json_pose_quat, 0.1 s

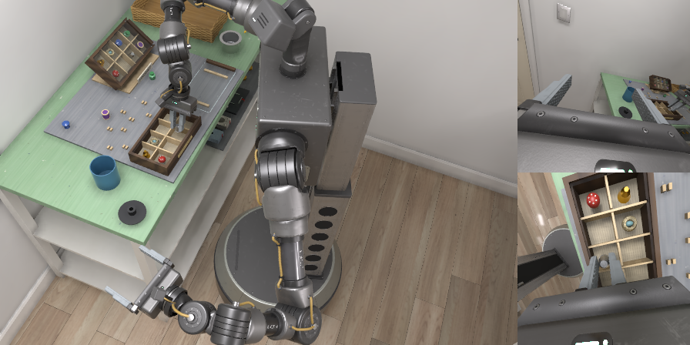R 397 -131 88, 10 25 -96, 93 -37 0, 20. L 419 473 285, 85 -52 -7, -52 -85 7, 110. Base. Camera 145 936 1401, -2 -56 -83, -100 -3 4
{"right": {"position": [0.397, -0.131, 0.088], "rotation": [0.077, -0.819, -0.557, -0.113], "gripper": 0.020}, "left": {"position": [0.419, 0.473, 0.285], "rotation": [0.208, 0.711, -0.173, 0.649], "gripper": 0.110}, "base": [0.000, 0.000, 0.000]}

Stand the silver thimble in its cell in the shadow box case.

{"right": {"position": [0.397, -0.132, 0.085], "rotation": [0.077, -0.820, -0.556, -0.113], "gripper": 0.017}, "left": {"position": [0.419, 0.472, 0.285]}}
